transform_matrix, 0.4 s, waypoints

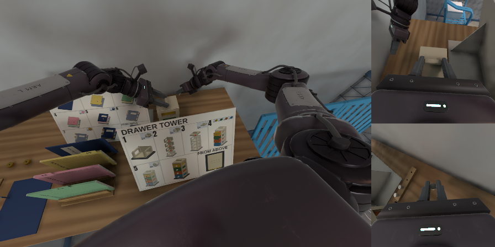R 686 -296 66, 54 46 -71, 33 -89 -32, 14. L 529 -152 209, -20 -74 -64, -97 26 0, 43. Base. Camera 119 -35 648, 49 -26 -83, -47 -88 0
right matrix: 0.778 0.330 0.535 0.686 0.062 -0.888 0.456 -0.296 0.626 -0.321 -0.711 0.066; gripper: 0.014
left matrix: -0.165 -0.966 -0.200 0.529 -0.619 0.259 -0.742 -0.152 0.768 0.002 -0.640 0.209; gripper: 0.043
base: 0.000 0.000 0.000

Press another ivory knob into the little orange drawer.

right matrix: 0.849 -0.147 0.507 0.640 -0.396 -0.813 0.426 -0.360 0.350 -0.563 -0.749 0.073; gripper: 0.000
left matrix: -0.164 -0.966 -0.199 0.528 -0.623 0.258 -0.738 -0.152 0.764 0.003 -0.645 0.204; gripper: 0.033
